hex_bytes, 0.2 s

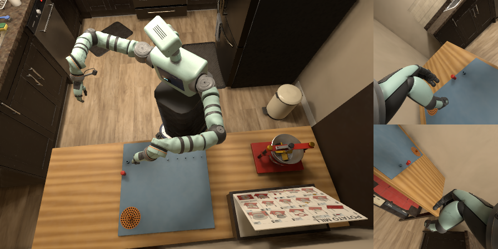R -577 920 601, -13 99 6, -18 4 -98, 18, tips 13 18 104, 13 60 105, 5 37 62. L -216 927 250, 0 100 1, 99 0 16, 38, tips 13 -14 104, 18 -65 105, 4 -65 105. Base. Camera 1207, -1 90 43, 100 1 0

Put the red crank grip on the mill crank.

7FA7FD803800800800C8480080080080080080080080080080F74E8B8800805771813800800800800800800800800800800800800
